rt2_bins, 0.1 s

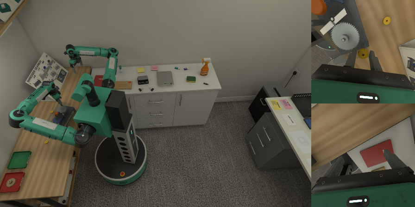R 457 -463 214, 1 0 -100, -8 -100 0, 110. L 484 -92 138, 0 0 -100, 87 -48 0, 34. Base. Camera -552 720 1406, 13 -60 -79, -98 -20 0

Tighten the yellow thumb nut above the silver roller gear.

0 128 128 128 128 128 128 0 128 128 128 129 128 128 255 128 128 128
